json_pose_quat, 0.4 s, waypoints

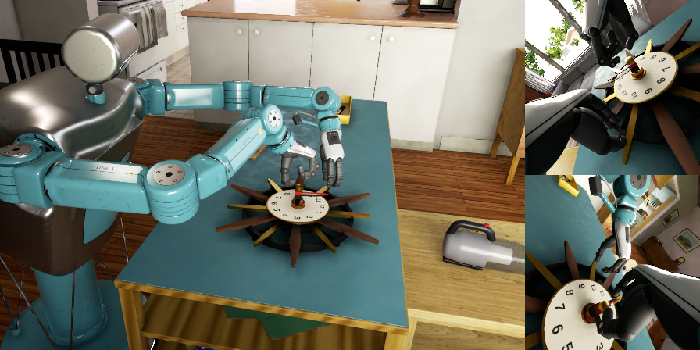R 667 97 109, 7 -1 -100, 77 64 4, 14, tips 17 26 107, 17 67 107, 6 43 68. L 732 222 62, 0 0 -100, -41 91 0, 25, tips 16 -27 124, 21 -66 125, 4 -66 125. Base. Camera 772 -893 655, -18 87 -47, 98 21 1
{"right": {"position": [0.667, 0.097, 0.109], "rotation": [0.033, 0.423, 0.905, 0.009], "gripper": 0.014, "thumb": [0.017, 0.026, 0.107], "index": [0.017, 0.067, 0.107], "middle": [0.006, 0.043, 0.068]}, "left": {"position": [0.732, 0.222, 0.062], "rotation": [0.001, -0.211, 0.978, 0.001], "gripper": 0.025, "thumb": [0.016, -0.027, 0.124], "index": [0.021, -0.066, 0.125], "middle": [0.004, -0.066, 0.125]}, "base": [0.000, 0.000, 0.000]}

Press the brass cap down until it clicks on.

{"right": {"position": [0.667, 0.097, 0.132], "gripper": 0.015, "thumb": [0.017, 0.025, 0.107], "index": [0.017, 0.068, 0.107], "middle": [0.006, 0.044, 0.074]}, "left": {"index": [0.022, -0.067, 0.125]}}
